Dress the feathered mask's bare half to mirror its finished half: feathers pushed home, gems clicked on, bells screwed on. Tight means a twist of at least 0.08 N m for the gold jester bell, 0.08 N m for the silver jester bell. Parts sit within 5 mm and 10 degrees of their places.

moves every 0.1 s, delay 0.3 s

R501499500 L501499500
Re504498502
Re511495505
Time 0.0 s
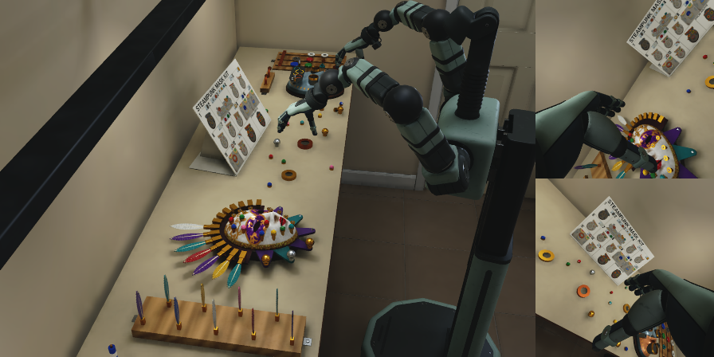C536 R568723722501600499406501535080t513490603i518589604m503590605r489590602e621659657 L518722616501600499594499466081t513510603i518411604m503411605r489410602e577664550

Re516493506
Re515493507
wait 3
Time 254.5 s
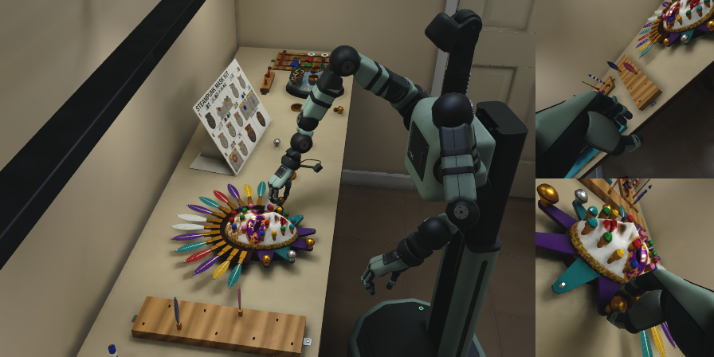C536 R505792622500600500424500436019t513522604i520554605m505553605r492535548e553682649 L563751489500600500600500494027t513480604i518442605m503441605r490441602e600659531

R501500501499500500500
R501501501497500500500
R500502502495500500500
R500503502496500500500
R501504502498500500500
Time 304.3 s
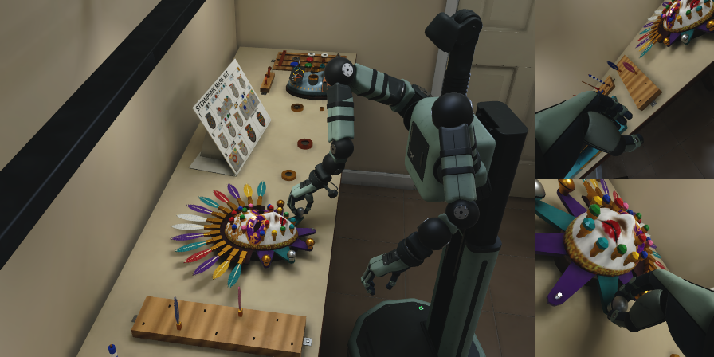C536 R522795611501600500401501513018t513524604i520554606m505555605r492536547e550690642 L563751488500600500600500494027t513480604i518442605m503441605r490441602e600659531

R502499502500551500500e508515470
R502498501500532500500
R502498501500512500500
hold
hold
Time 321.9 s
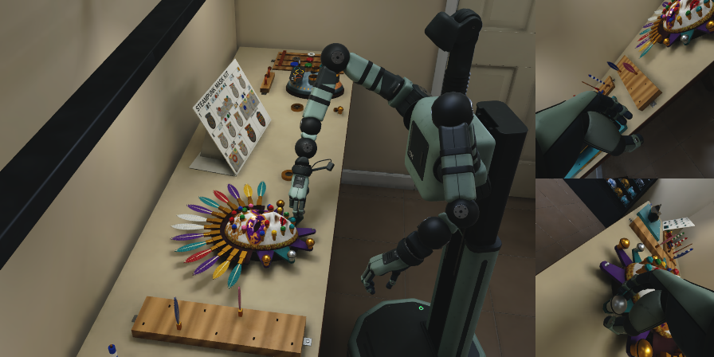C536 R522795612500600500481500402037t513514605i520564606m505564605r492534555e549690671 L563751489500600500600500494027t513480604i518442605m503441605r490441602e600659531

R502500501501445500500
R502500501501445500500
R502499501501446500500
R502499501501446500500
R502499501501447500500
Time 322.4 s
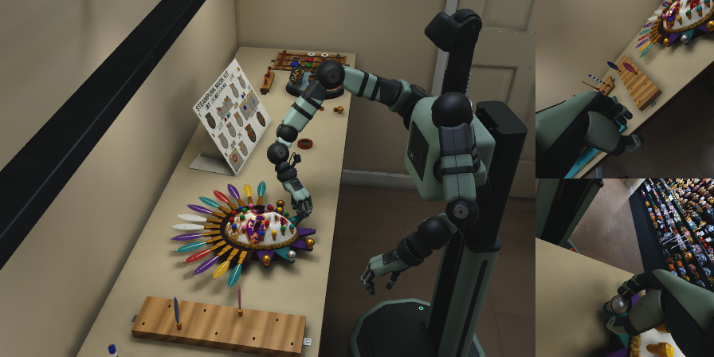C536 R521795612499600500573500432037t513514605i520564606m505564605r492534555e544697657 L563751489500600500600500494027t513480604i518442605m503441605r490441602e600659531

R502499501501464500500
R502499502500485500500
hold
hold
hold
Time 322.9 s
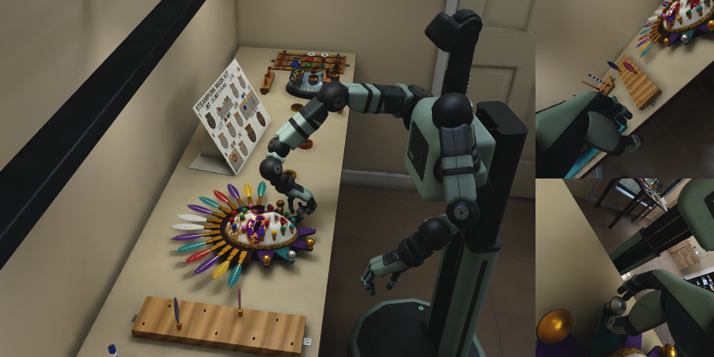C536 R522795611500600500600500508037t513514605i520564606m505564605r492534555e545705636 L563751488500600500600500494027t513480604i518442605m503441605r490441602e600659531

hold
R501500499500502500500t500503500i500496500m500497500
R501500498t500506500i500494500m500495500
R501500499500502500500i500494500m500495500
Rt500505500i500494500m500495500
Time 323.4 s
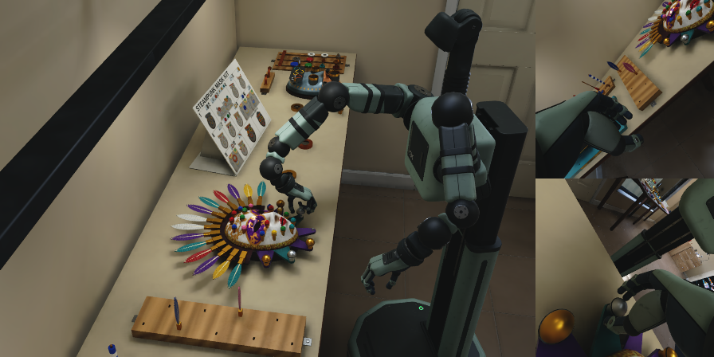C536 R522795612500600500600500508037t513514605i520564606m505564605r492534555e546705636 L563751489500600500600500494027t513480604i518442605m503441605r490441602e600659531

Rt500505500i500494500m500495500
Rt500505500i500493500m500495500
Rt500503500i500493500m500495500
Rt500500499i500498500m500495500
Rt500506498i499495498m500498499
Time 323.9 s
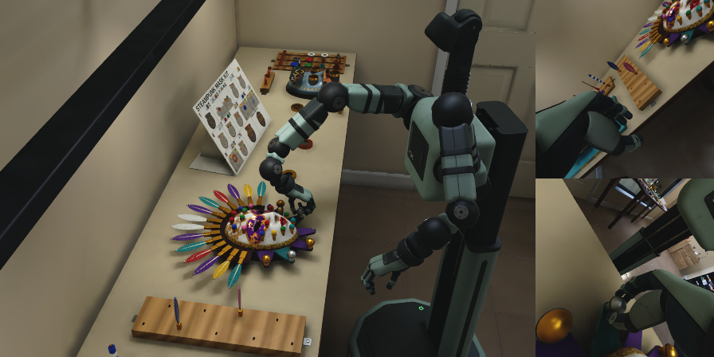C536 R522795611500600500600500506022t513521605i520556606m505556605r492534555e545705636 L563751489500600500600500494027t513480604i518442605m503441605r490441602e600659531

R501499501500504500500t501516496i498491497m500495498r500501498
R501500501500524500500t502525492i498487495m500491495r500500497
R501499501500545500500t503526491i498486495m500490495
R501499501499556500500i497486495m500490495r500500498
R502498501499558500500r500500498e501482549
R502498501499559500500i497486495r500500498
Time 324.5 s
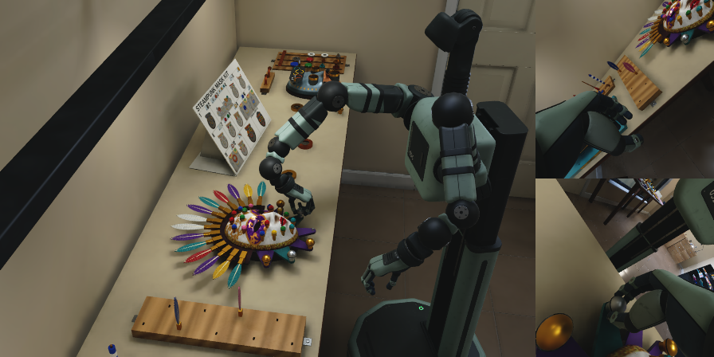C536 R522795611500600500600500492018t512523604i521553606m505553605r492534554e545705640 L563751488500600500600500494027t513480604i518442605m503441605r490441602e600659531

R502498500499558500500r500500498
R502498500500558500500
R502498500500558500500t505524491r500500498
R502498500499559500500
R501498500499558500500
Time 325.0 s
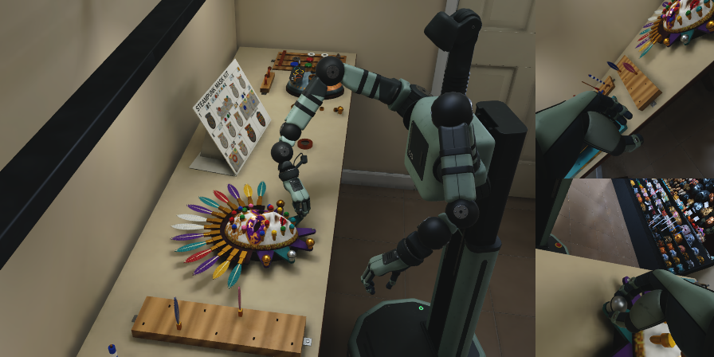C536 R522795611500600500541500409017t511523604i521553606m505553605r492534550e545695664 L563751489500600500600500494027t513480604i518442605m503441605r490441602e600659531

R501498499500554500500t506524491m499489495r500501499
R502498499500550501500e501491475
R502498499500546501500e500495468
R501498499500541500500
R501498499500534500500t506524491r499501499
